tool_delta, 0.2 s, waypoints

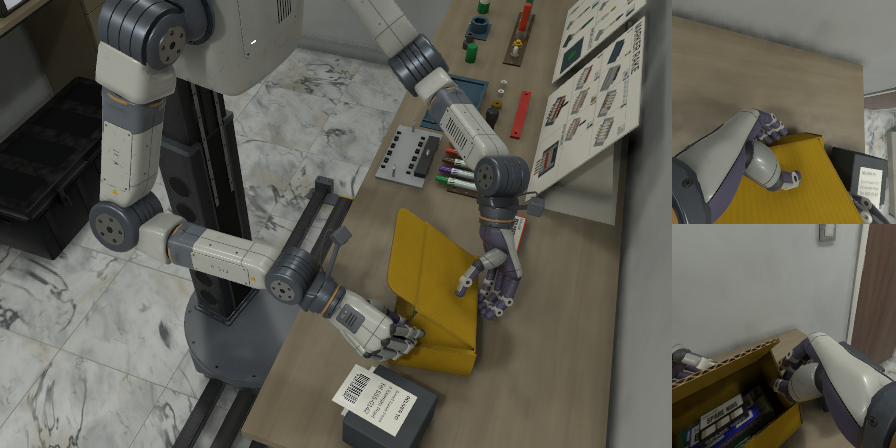R 124 881 557, 75 63 18, 41 -24 -88, 5, tips 17 33 125, 23 57 128, 5 48 123, -12 47 120, -28 49 109. L 244 886 623, -61 52 -60, -72 -68 14, 61, tips 15 -9 124, 21 -84 125, 4 -84 125, -13 -85 122, -28 -87 109. Base. Camera 986, 0 74 67, 100 0 0

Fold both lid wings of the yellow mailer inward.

R499499500501499500514t499491499i500512499m500512500r500517501l499511500 L500501500500500500501t501500499m500500500r500500500l500500500 B500500500
